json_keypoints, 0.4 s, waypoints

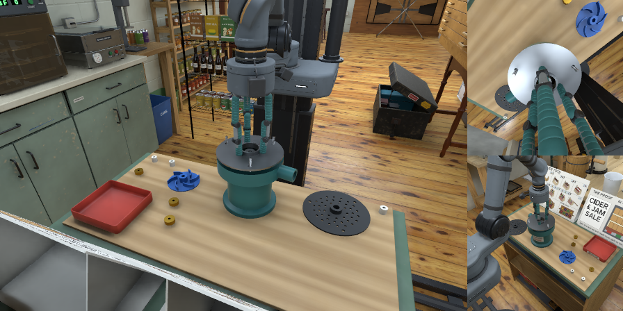R 523 58 1001, 0 0 -100, 0 -100 0, 50. Base. Camera 1078 255 1334, -78 -34 -52, -38 92 -2
{"arm": {"points": [522.7, 58.3, 1120.7, 522.8, 93.6, 1000.8, 523.1, 23.2, 1000.7]}, "base": [0.0, 0.0, 0.000]}

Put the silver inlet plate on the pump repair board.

{"arm": {"points": [539.8, 78.5, 1166.3, 540.0, 109.2, 1046.4, 540.1, 48.4, 1046.2]}, "base": [0.1, 0.0, 0.000]}
